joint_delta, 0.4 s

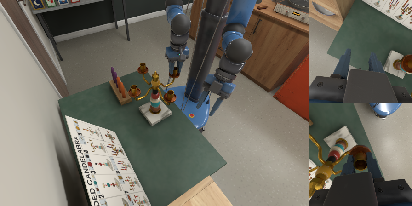R joints -46 26 79 0 -105 163, 435 149 1004, 0 0 -100, -89 46 0, 29. L joints 26 9 104 11 -85 -19, 549 401 1033, 50 4 -87, 9 -100 1, 43. Torso joints 826. Base. Camera 950 536 1519, -45 -46 -77, -72 69 0

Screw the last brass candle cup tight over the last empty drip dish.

R501502494502500072510 B500500500
